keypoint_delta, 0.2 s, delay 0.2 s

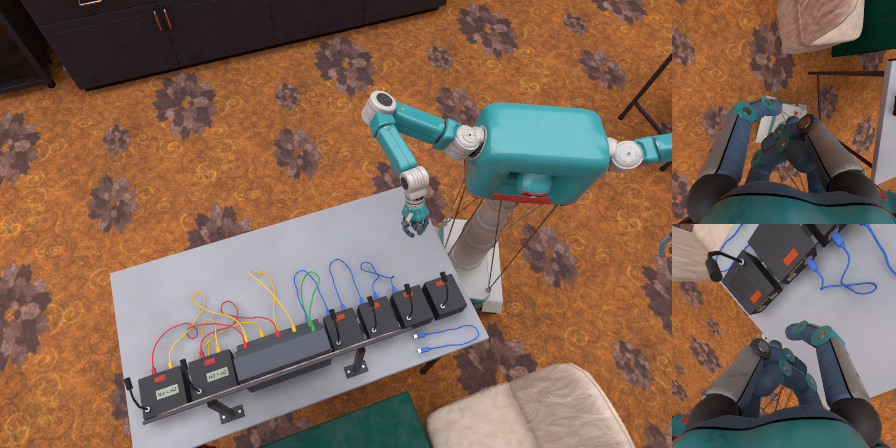R 283 1368 688, 14 91 -39, -30 42 86, 0, tips 0 18 95, 11 0 123, 0 -16 67, -12 0 123. L 1099 1368 608, -21 91 -36, -47 -41 -78, 0, tips 0 -18 95, 12 0 123, 0 16 67, -12 0 123. Base. Camera 1659, 1 88 47, 100 -1 0

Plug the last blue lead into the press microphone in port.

R500500501t500505490i500500500m500500509r501500499 L500500500t500495490i499500499m500500508r500500500 B509506358
